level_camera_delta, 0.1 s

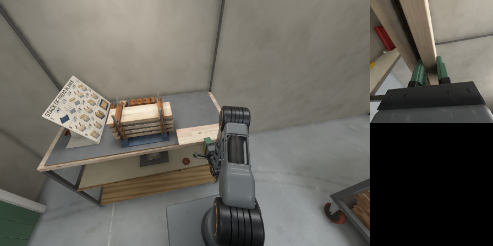R 139 695 519, -19 2 98, 0 -100 2, 24. Base. Head -12 46. Camera 726, 0 72 70, 100 0 0

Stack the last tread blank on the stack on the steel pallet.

R501456502502500500478
